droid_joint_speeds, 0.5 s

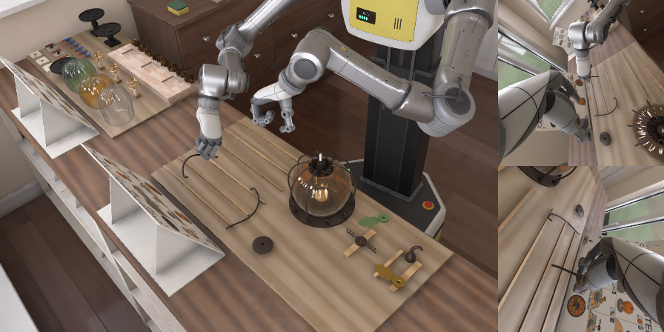R joints 32 41 -34 105 35 -70 -23, 696 -265 923, 35 -38 -85, 52 84 -17, 0, tips 19 44 122, 20 57 124, 7 49 68, -11 46 61. L joints 65 30 -38 100 73 -85 -16, 664 0 1121, 15 8 -98, -13 99 6, 26, tips 15 -22 122, 17 -80 123, 7 -47 80, -11 -43 71. Torso joints 788. Base. Camera 1386 620 1903, -51 -51 -69, -63 77 -10

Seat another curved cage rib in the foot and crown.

[0.18, -0.43, -0.52, -0.02, -1.40, -0.43, 0.40, 1.00, 0.000, 0.000, 0.000, 0.000, 0.000, 0.000, 0.000, 0.000, 0.000, 0.000, 0.000, 0.000, 0.34, -0.39, -0.16, -0.56, -0.46, -0.06, 0.97, 0.75, 0.000, 0.000, 0.000, 0.000, 0.000, 0.000, 0.000, 0.000, 0.000, 0.000, 0.000, 0.000, 0.000, 0.000, 0.000, 0.000]
